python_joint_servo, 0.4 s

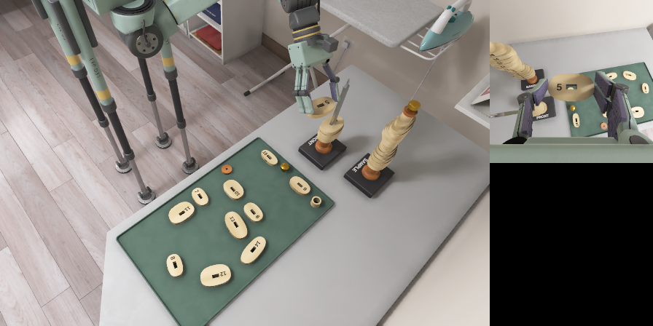R joints -80 109 70 100 76 66 -17, 793 161 354, 63 -16 -76, -19 -98 4, 79. Torso joints 606. Base. Camera 1085 -377 937, -40 40 -83, 67 74 4
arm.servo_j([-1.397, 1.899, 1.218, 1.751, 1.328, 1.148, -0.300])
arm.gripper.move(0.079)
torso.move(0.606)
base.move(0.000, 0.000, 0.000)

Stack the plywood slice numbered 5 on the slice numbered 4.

arm.servo_j([-1.498, 1.897, 1.216, 1.661, 1.344, 1.181, -0.272])
arm.gripper.move(0.071)
